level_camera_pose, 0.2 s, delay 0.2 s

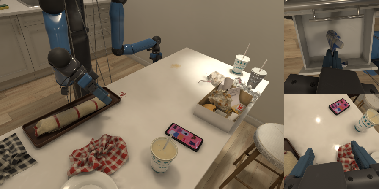R -103 487 571, 73 67 -11, 26 -42 -87, 94. L 187 793 1378, 9 99 -14, -85 0 -52, 4. Base. Camera 1560, 6 63 78, 100 -9 0
R474622393573567489526458413094 L547698595509599486415500448004 B500500500

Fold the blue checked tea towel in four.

L552705600510599488416502445002
